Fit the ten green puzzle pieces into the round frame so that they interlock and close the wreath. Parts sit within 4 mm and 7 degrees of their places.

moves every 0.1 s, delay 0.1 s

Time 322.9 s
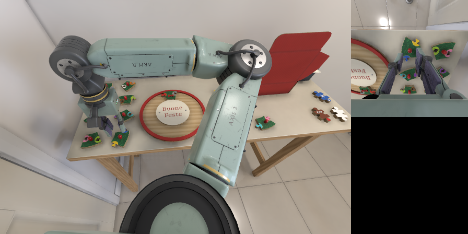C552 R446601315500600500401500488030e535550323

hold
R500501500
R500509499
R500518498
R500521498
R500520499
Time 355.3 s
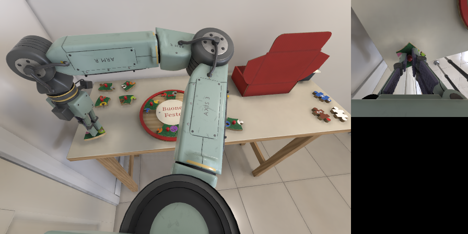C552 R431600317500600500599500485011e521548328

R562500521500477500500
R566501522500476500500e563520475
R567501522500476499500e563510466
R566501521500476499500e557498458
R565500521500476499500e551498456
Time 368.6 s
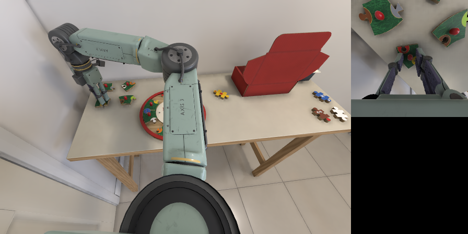C552 R413611363500600500589500454030e499556334

hold
R500501500
hold
hold
hold
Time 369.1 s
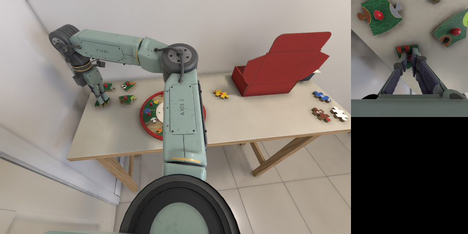C552 R413611363500600500589500454011e499556334

hold
R500494500
R501486500
R505477500500502500500
R513473501500505500500
R526479501500510500500
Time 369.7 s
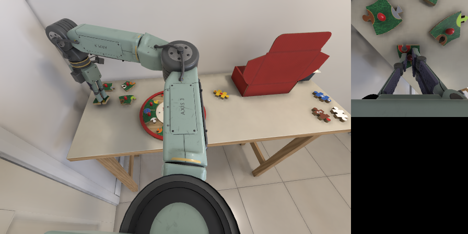C552 R415605363500600500588500452011e500552333

R539488502500515500500
R551496503500520500500
R559499504500523500500e553498488
R564500503499525500500
R565501503499525500500
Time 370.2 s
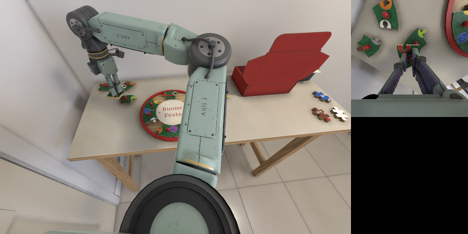C552 R439600364500600501568501426011e525549327

R564500503499524500500
R562500503499524499500
R557500503499522499500
R545501502500517499500e529500481
R531504502500512499500
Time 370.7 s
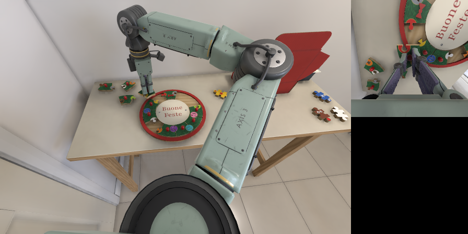C552 R471600365500600500532500405011e547547315

R518508501500507500500
R508512501500503500500
R503513501
R500510500
hold
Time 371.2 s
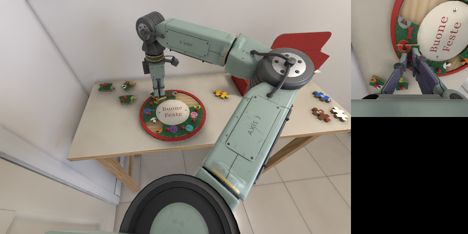C552 R478605366500600500523500403011e551550313

R500501500
hold
hold
hold
R500500500500495500500
R500500500500489500500
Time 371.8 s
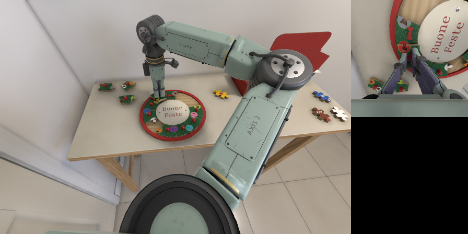C552 R478606366500600500525500403011e551550313

R500501500500489500500
R500503500500494500500
R500506500500497500500
R500507500
R500507500
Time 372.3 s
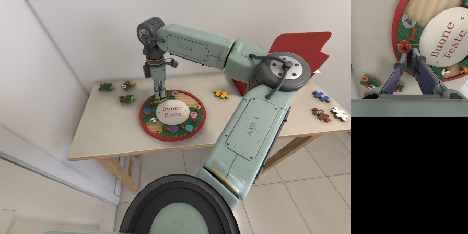C552 R478608366500600500536500407011e552552313

R500507500
hold
hold
hold
R500500500500500500508
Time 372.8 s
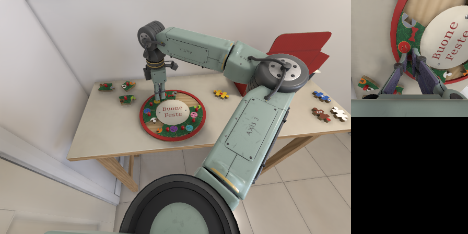C552 R478610366500600500536500407011e552552313

hold
hold
hold
R500497500500500500511
R500491500
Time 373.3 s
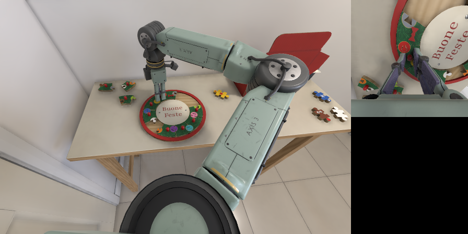C552 R478609366500600500536500407022e552552313

R497483501
R493477502500501500500
R482479505500503500500
R470488509500504500500
R457496513500505500500
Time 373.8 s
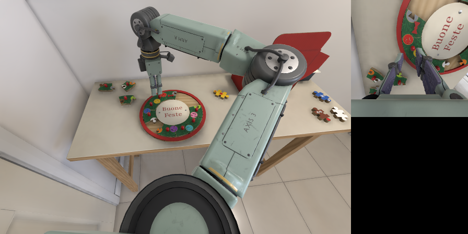C552 R471600368500600500533500405030e545547317

R448499516500506500500e454501527
R442500517500507500500
R440501518500507500500
R439500518501508500500
R438500518501508500500
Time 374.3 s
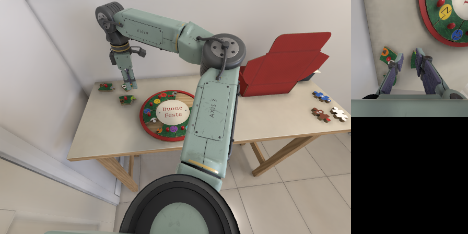C552 R440600377500600499520499402030e516548329

R441500517501507500500
R443500517501507501500
R450501515501506501500
R462502512501505500500
R475504508
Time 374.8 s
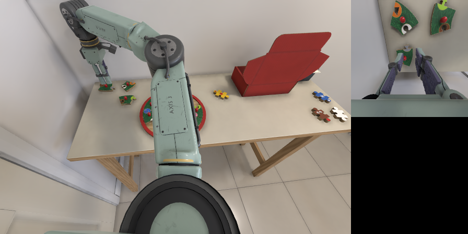C552 R413600385500600499509499400030e485551332

R488507505
R496508502501501501500
R499506501
hold
hold
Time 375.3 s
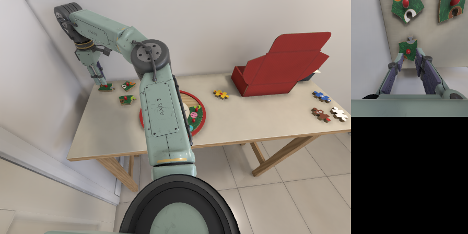C552 R410603386500600500507500400030e481553332

hold
R501508503
R501515505
R501518504
R500515501
R500511500
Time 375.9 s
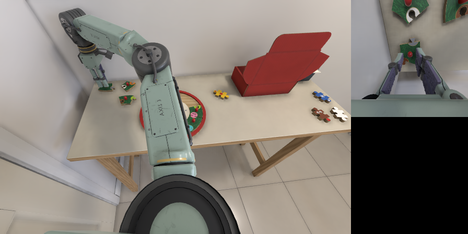C552 R410609388500600500507500400030e482556333

R501506500500500500480
R500503500
R500502500
hold
hold
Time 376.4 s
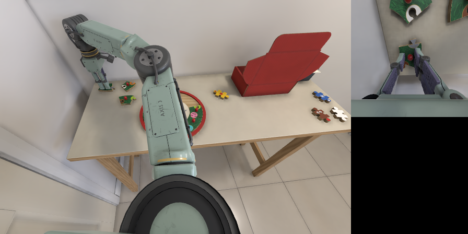C552 R410612388500600500507500400015e482557333

hold
R500500500500500500497
hold
hold
R500493500
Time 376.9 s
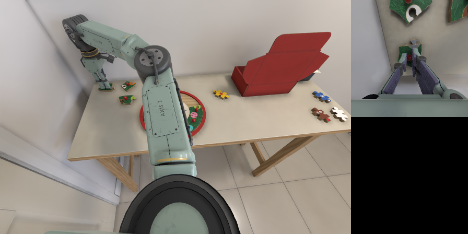C552 R410612388500600500507500400011e482557333

R501485499500499500500
R505476498500496500500
R513473496500491500500
R526479491500481500500
R539488486500471500500
